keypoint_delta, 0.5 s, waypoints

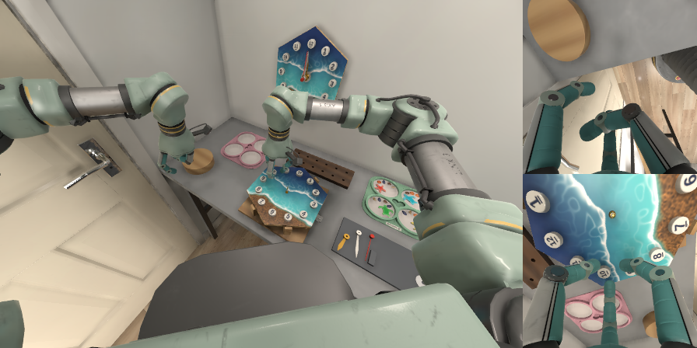R 49 457 410, 0 100 -1, -100 0 -8, 32, tips 0 -24 146, 21 12 146, -21 12 147. L -248 407 383, -18 98 7, 91 19 -36, 46, tips 0 -29 102, 28 -16 147, -28 -16 147. Base. Camera 558, 0 76 65, 100 0 0

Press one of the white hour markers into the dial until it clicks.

R457526491504500501495500501t500500500i500500500m499501500 L500500500503501497495499501t500500500i500500500m500499500 B500500500
